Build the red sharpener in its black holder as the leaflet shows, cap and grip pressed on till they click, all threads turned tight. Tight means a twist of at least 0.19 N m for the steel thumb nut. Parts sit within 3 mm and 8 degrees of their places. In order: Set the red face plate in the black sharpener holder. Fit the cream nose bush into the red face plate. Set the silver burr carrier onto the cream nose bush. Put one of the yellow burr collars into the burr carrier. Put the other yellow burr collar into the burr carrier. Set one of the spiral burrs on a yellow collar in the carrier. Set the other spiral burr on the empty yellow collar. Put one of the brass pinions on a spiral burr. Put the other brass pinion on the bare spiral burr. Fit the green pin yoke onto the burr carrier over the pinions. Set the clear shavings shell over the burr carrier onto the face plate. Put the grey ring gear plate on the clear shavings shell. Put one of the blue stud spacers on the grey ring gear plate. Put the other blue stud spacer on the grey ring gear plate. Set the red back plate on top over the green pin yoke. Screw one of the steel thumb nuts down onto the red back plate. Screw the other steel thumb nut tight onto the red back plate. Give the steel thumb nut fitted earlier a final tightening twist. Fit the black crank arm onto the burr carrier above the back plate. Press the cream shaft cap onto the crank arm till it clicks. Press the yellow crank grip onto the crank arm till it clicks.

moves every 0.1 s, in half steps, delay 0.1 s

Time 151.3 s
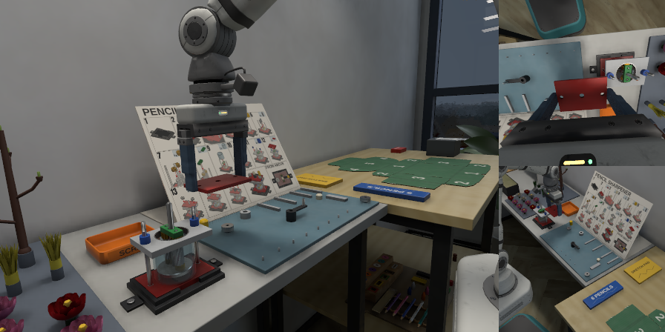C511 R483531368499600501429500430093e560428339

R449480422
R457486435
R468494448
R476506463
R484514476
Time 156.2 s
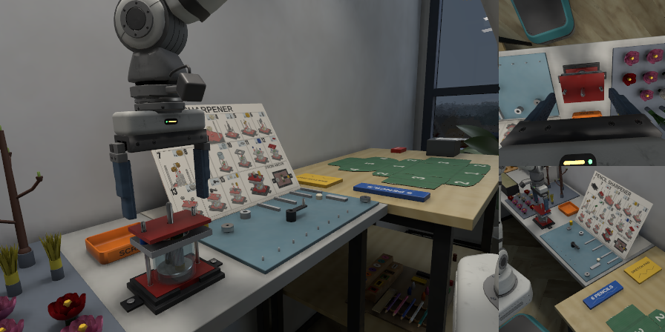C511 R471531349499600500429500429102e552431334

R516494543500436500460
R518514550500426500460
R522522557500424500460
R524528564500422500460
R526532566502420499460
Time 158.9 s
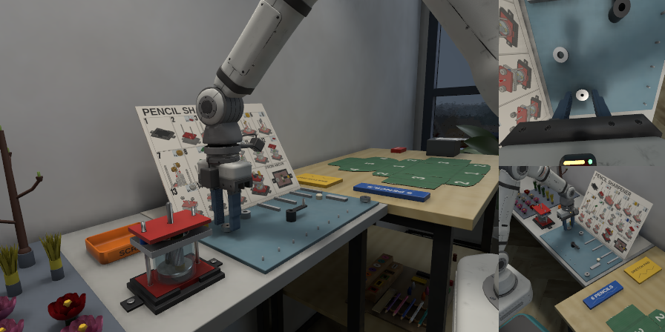C511 R486558388499600499570500429037e545438353

R500504500
hold
R500500500500500500463
R500500500
hold
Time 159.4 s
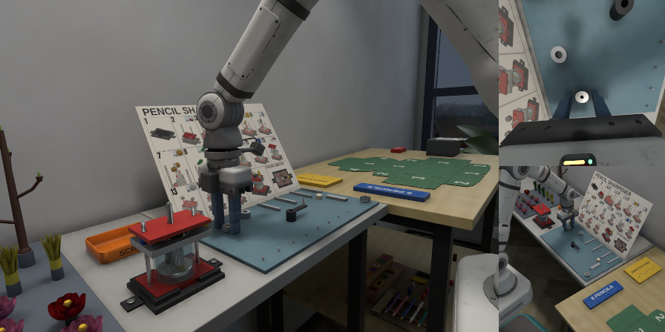C511 R486560388499600500570500429034e545438354

hold
hold
hold
R501478498
R500456494500498500500
R496440480500490500500
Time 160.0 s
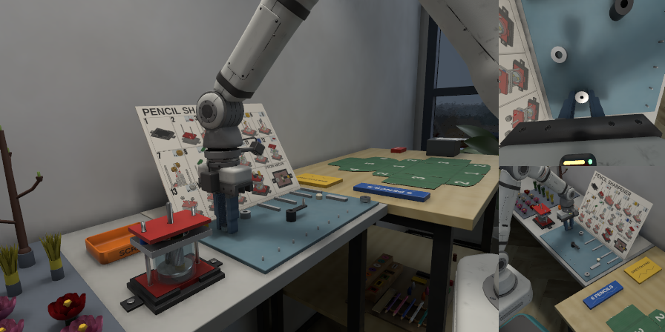C511 R486558388499600499570500429024e545438353

R491438468500480500500
R490450464500456500500
R493464467500434500500
R492474464498422499500
R490472457499420498500
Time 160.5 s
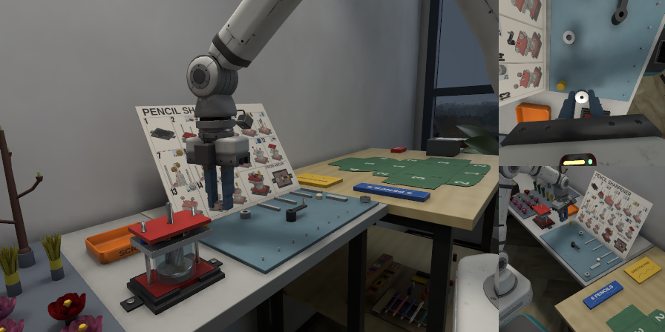C511 R484545381499600500589501454024e552433346

R488470450500420500500
R487470448500420500500
R489470447498420499500
R489472448498422499500
R489474455498422501500
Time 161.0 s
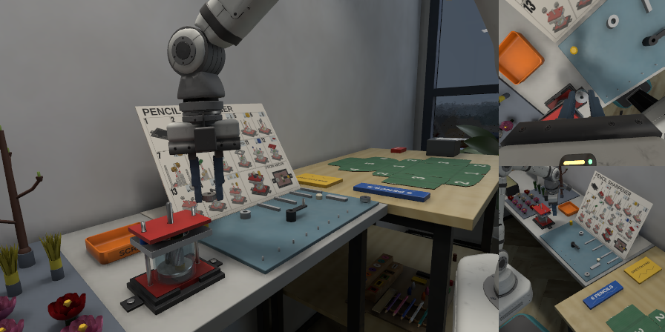C511 R481537368501600500596499527024e554431340

R489478461499424502500
R492484470500434500500
R495490475500448500500
R495502475498470499500
R495508475
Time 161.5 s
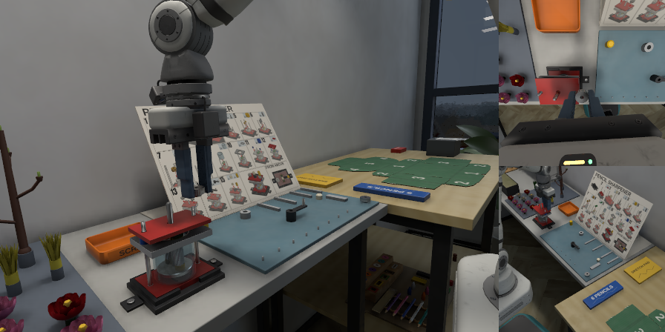C511 R478532358501600500561500579024e556429336

R496508484500498500500
hold
R500500500
hold
hold
hold
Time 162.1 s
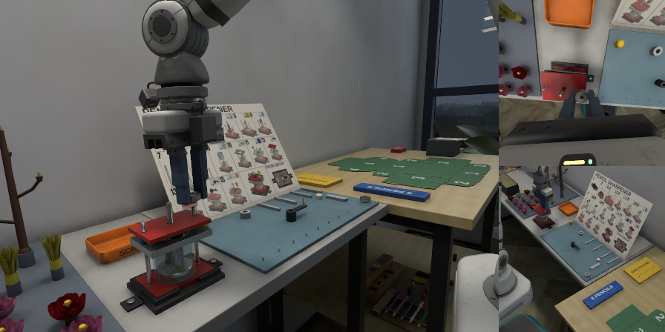C511 R477533355501600499557500582024e555430335

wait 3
R500504500
R500510500
R500514500
R500514500
R500512500
R500512500
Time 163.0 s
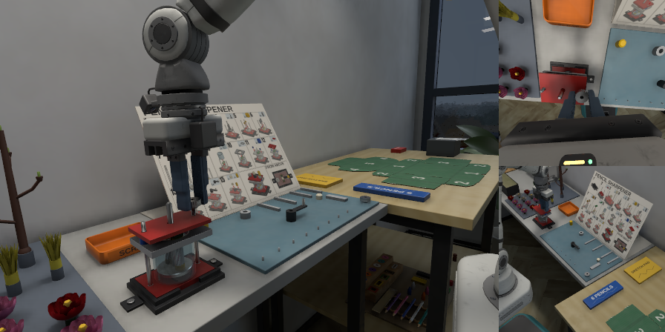C511 R477536355501600499557500582024e554430336

hold
hold
hold
R500500500500546500500
R500500500500592500500
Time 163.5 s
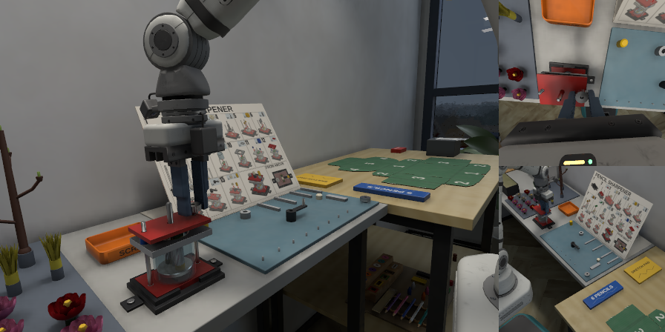C511 R477537355501600499557500582024e553431336

R500500500500608500500
R500500500502608499500
R502500501502610499500
R502500501501610498500
R500500500501610498500
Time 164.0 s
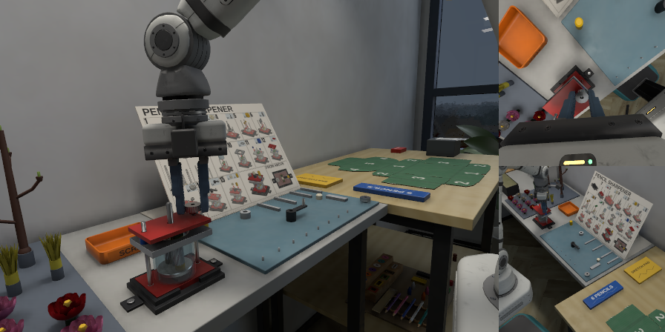C511 R477537354500600499600500502024e554430336

R500500500501610498500
R500500500501610498500
R500500500501610498500
R500500500501610498500
R500500500501610498500
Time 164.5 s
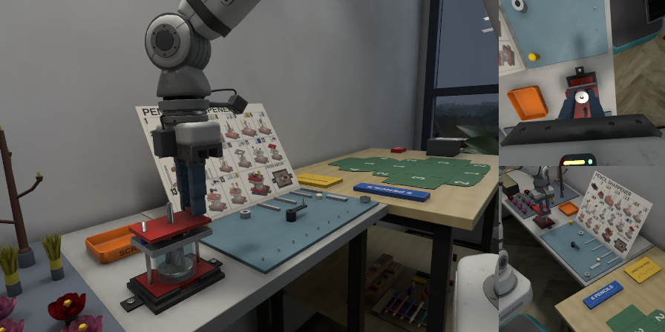C511 R477537355500600499554500416024e554430336

R500500500501610498500
R500500500501610498500
R500500500501610498500
R500500500502610499500
R500500500502610499500
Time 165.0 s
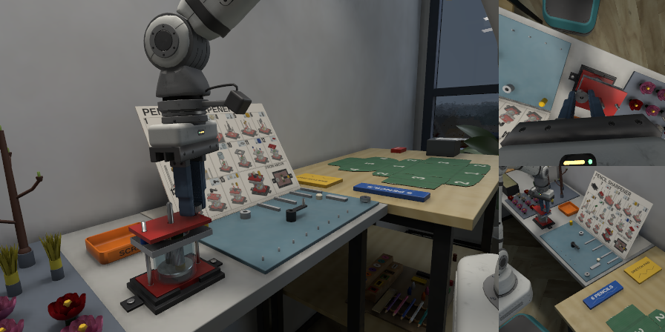C511 R477537355500600499457500410024e553431336

R500500500502610499500
R500500500502610499500
R500500500502610499500
R500500500502610499500
R500500500502610499500
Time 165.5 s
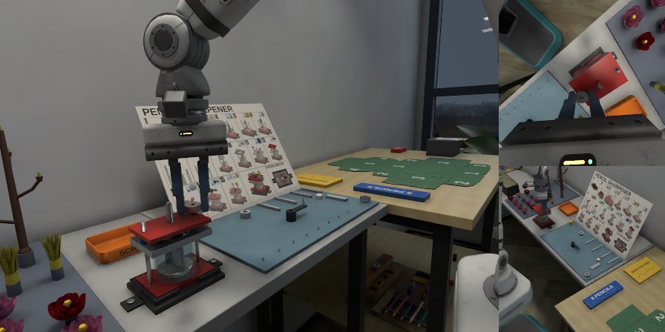C511 R477537355500600500401500489024e553431336

R500500500501610498500
R500500500500610500500
R500500500502610499500
R500500500502610499500
R500500500501610498500
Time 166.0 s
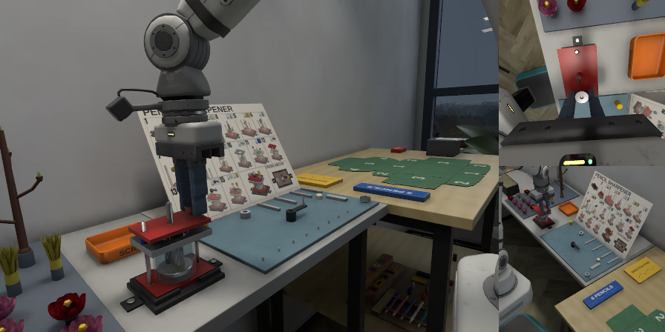C511 R477538355501600500439501579024e553431336

R500500500500604500510
R500500500502566501507
hold
hold
hold
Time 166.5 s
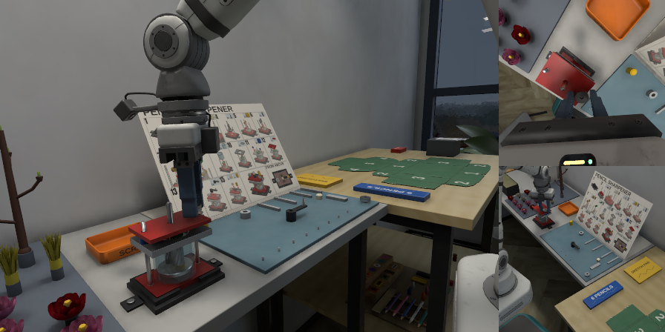C511 R477538355501600500504500600031e553431336

hold
R500498500498456499500
R500498500498412499500
R500500500499396502500
R500500500499394502500
R500498500500394500500
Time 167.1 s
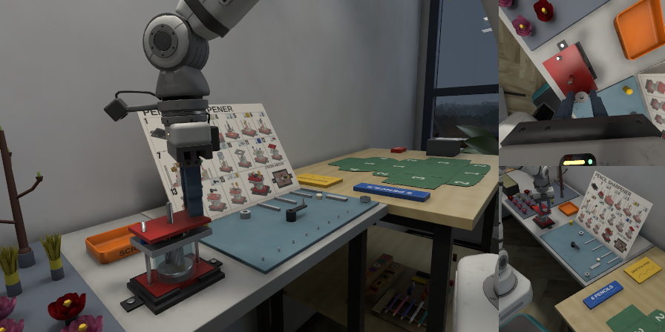C511 R477538355501600500455500589031e553431336

R498500499498394499500
R500500500498394499500
R500500500500394500500
R500498500499392502500
R500500500500392500500
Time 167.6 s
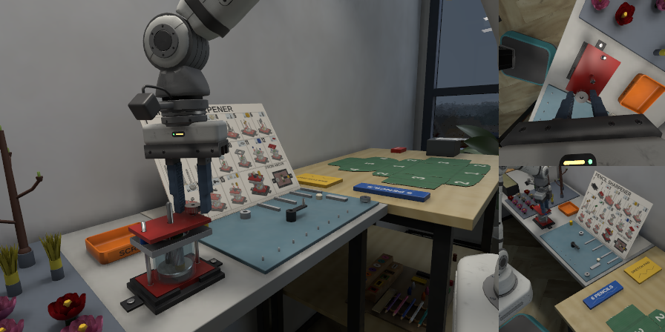C511 R477537355500600500401500512031e553431336

R500500500498394499500
R500500500498394499500
R500500500499394502500
R500500500499394502500
R500498500500394500500
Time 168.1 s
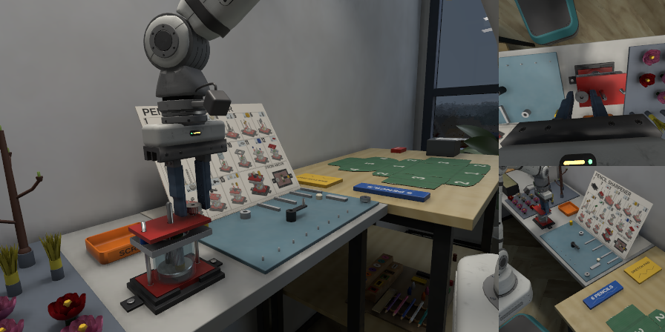C511 R477537355500600500436500423031e553430336

R500500500500394500500
R500500500500394500500
R502500501500394500500
R500500500498392499500
R500500500498392499500
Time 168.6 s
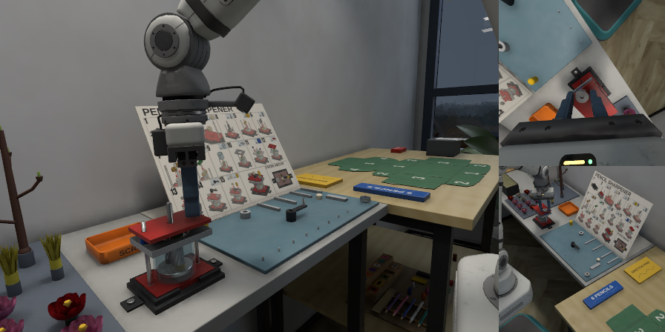C511 R477537355500600500529500404031e553430336

R500500500500394500500
R502498501499394502500
R501498498499394502500
R500500500500394500500
R500500500500394500500
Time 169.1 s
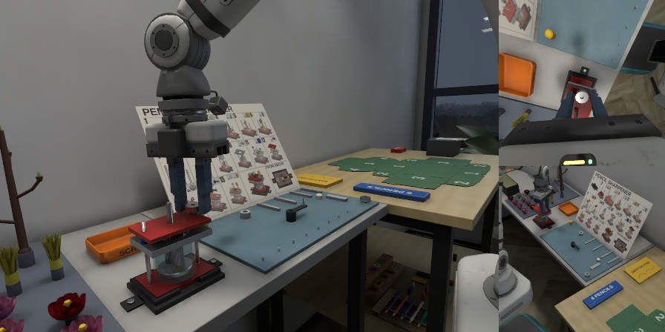C511 R477537355500600499596500471031e553431336

R500500500498400499500
R500498500498436499500
R500500500
hold
R502500501499500502469
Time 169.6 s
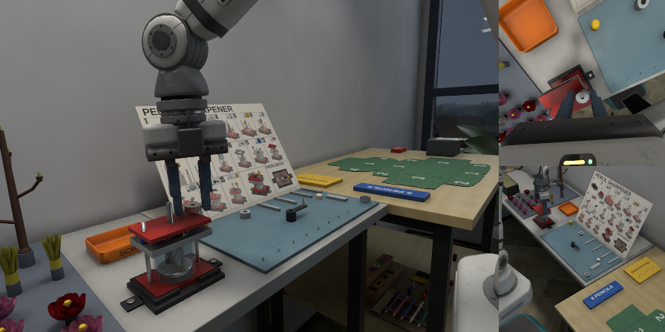C511 R477537355501600499593499538031e553431336

hold
R500498500
hold
hold
hold
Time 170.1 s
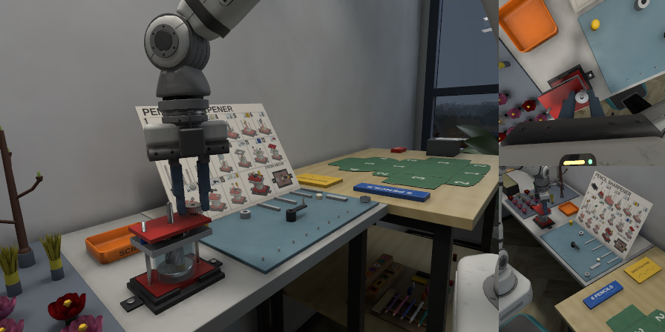C511 R477537355500600499593500538023e553431336

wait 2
R500500500501544498500
R500500500502588499500
R500500500502606499500
R500500500501606498500
R500500500501606498500
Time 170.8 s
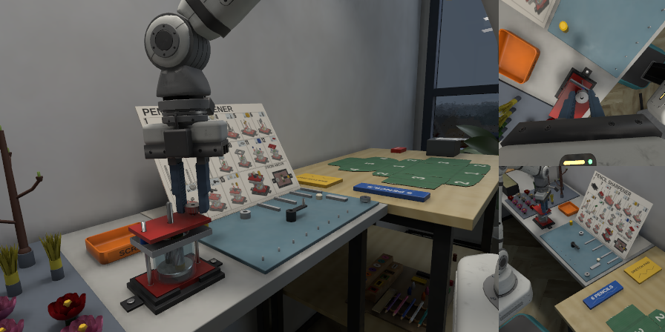C511 R477537355500600499598500478023e553431336

R500500500501606498500
R500500500501608498500
R500500500501608498500
R500500500501606498500
R500500500501606498500
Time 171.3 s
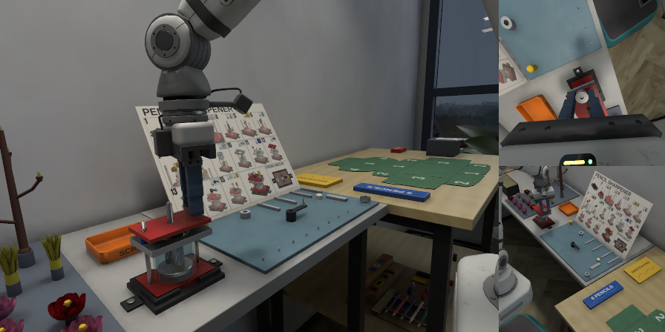C511 R477537355500600499535499406023e553430336

R500500500500606500500
R500500500500606500500
R498498499501608498500
R498498499501608498500
R500500500502606501500
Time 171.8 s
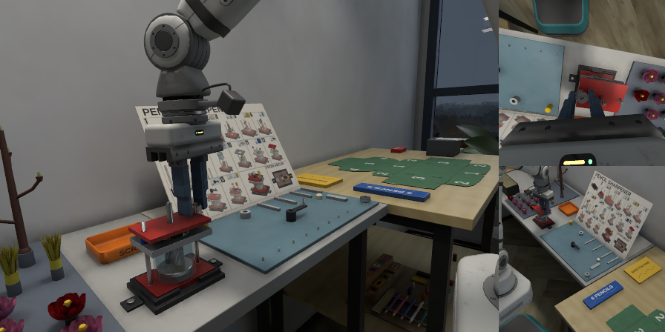C511 R477537355501600499441500419023e553431336

R500500500502606501500
R500500500500606500500
R500498500501606498500
R500498500501606498500
R500498500501608498500
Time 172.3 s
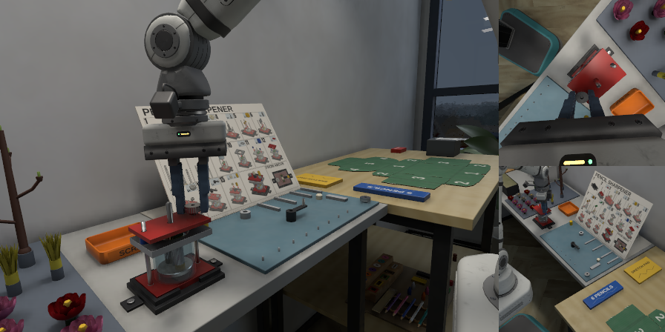C511 R477537355500600500400500504023e553430336

R500500500501608498500
R500500500501606498500
R500500500502606499500
R500498500502606499500
R500498500500606500500
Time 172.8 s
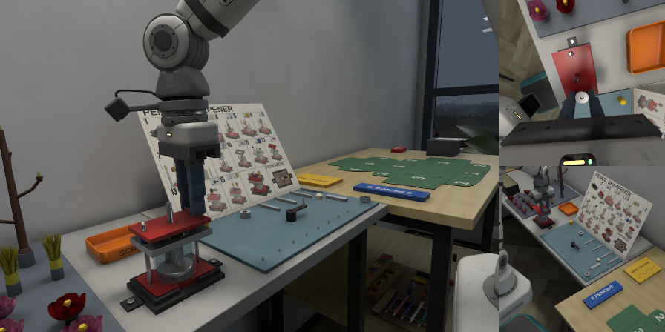C511 R477538355501600500449500586023e553431336

R500498500500600500510
R500498500500564500508
R500498500500524500500
hold
hold
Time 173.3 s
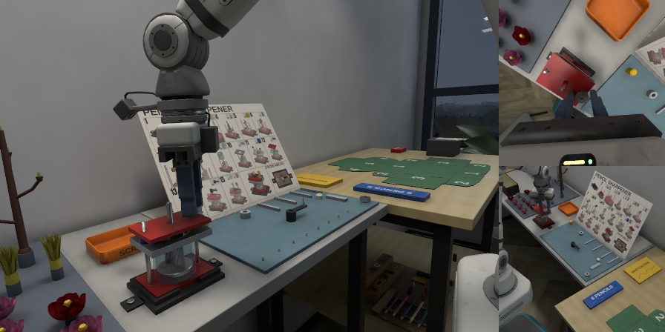C511 R477537355500600500504500600031e553431336

hold
R500500500500456500500
R500502500500412500500
R501502498500394500500
R502500499498394499500
R502498501498394499500
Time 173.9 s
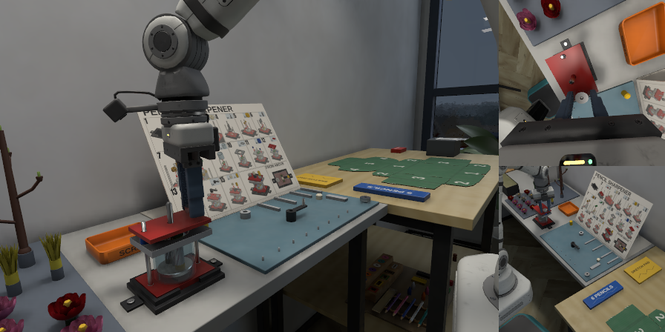C511 R477538355501600500446500584031e553431336

R499500502498394501500
R500500500499392502500
R500500500500392500500
R500500500500394500500
R500500500498394499500
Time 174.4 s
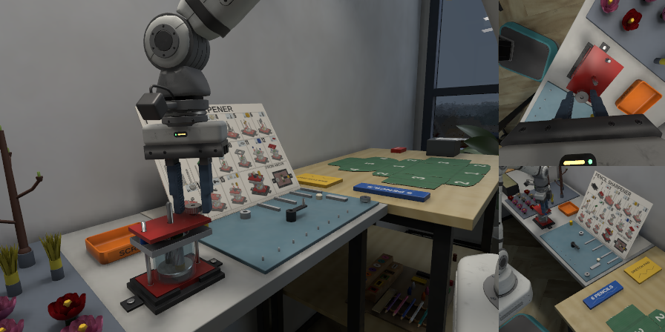C511 R477538355500600500400500501031e553431336

R500498500498394501500
R500498500499394502500
R500500500500394500500
R500500500500394500500
R500500500498394499500
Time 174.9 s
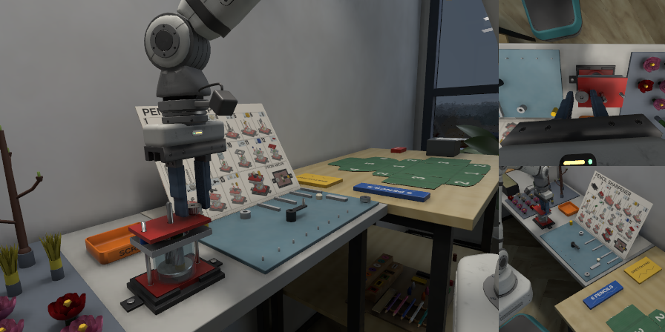C511 R477538355500600500444500417031e553430336

R500500500500392500500
R500500500499392502500
R501500498498394499500
R502500501500394500500
R500500500499394502500
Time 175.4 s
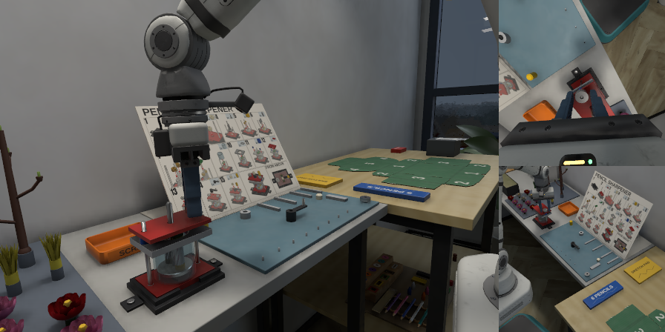C511 R477538355501600499538499408031e553431336

R500498500499394502500
R500498500500394500500
R500500500500394500500
R500500500498394499500
R500500500498394499500
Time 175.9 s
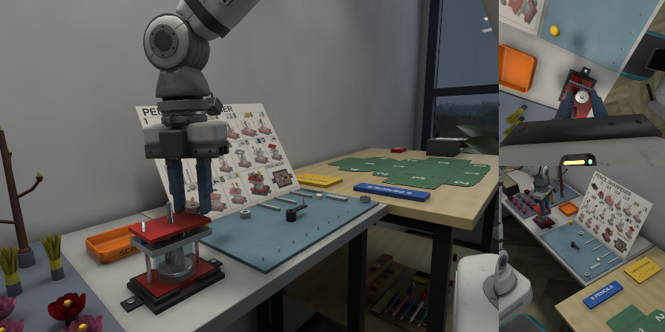C511 R477538355500600499598499481031e553431336

R500500500500400500500
R500500500499436502500
hold
hold
R500500500500500500469
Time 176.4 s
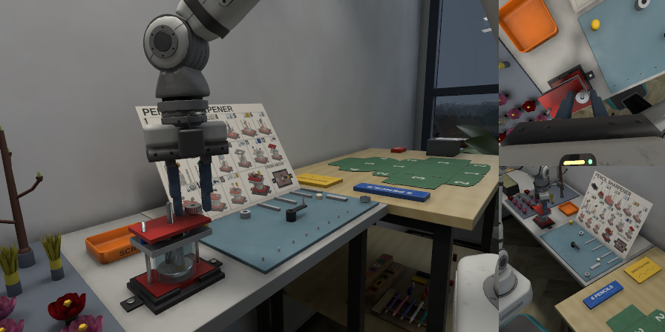C511 R477538355501600499593500538031e553431336

hold
hold
R500498500
hold
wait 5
R500496500500544500500
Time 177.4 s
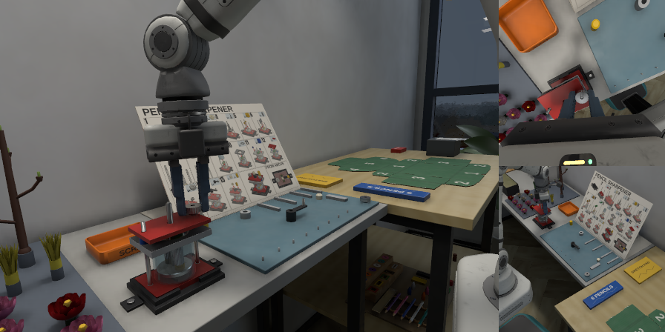C511 R477538355501600499593500538023e553431336

R500496500502588499500
R500496500502606499500
R500498500502606501500
R502498501500606500500
R500498500500606500500
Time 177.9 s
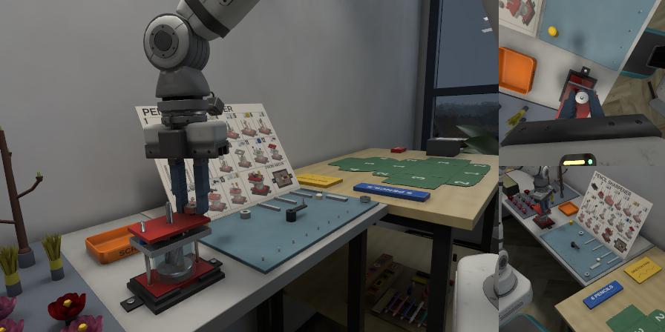C511 R477538355500600499591500459023e553431336

R500498500501606498500
R500498500501606498500
R500498500501608498500
R502498501501608498500
R502498501501606498500
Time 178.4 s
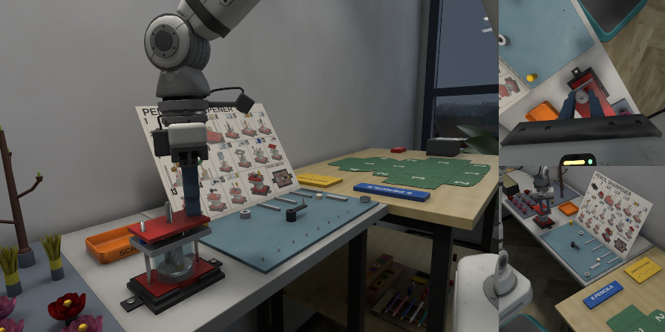C511 R477538355500600499516499401023e553431336

R502498501501606498500
R500498500501606498500
R500498500502606499500
R500498500502608499500
R500498500500608500500
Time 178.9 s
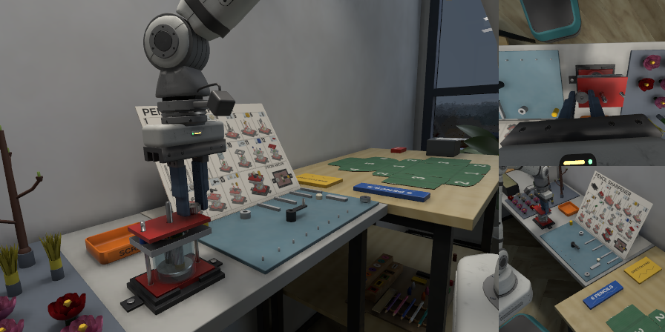C511 R477538355500600500427500432023e553431336

R502498501500606500500
R502498501500606500500
R500496500501606498500
R500496500501606498500
R500496500502606499500
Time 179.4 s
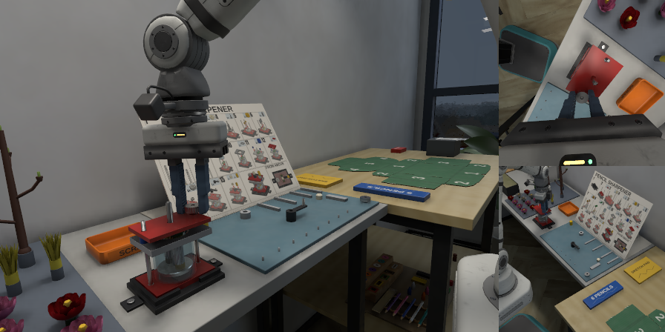C511 R477538355501600500403501524023e553431336

R502498499502608501500
R502498499500608500500
R500496500500606500500
R500496500500606500500
R500496500500600500510
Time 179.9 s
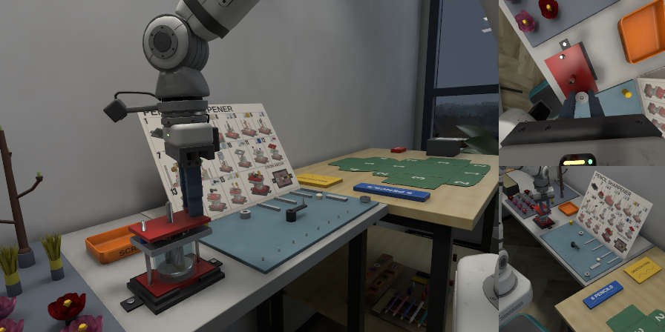C511 R477538355501600500466501594023e553431336

R500496500500564500508
hold
hold
R500500500500500500500
hold
hold
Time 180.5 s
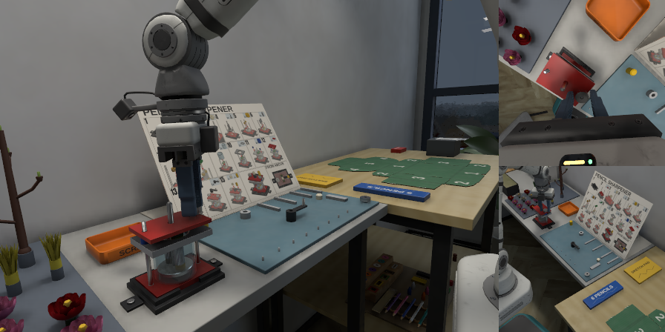C511 R477537355501600499504500600031e553431336

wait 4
R502502499
hold
R500500500
hold
hold
R500500500500456500500
R500500500500412500500
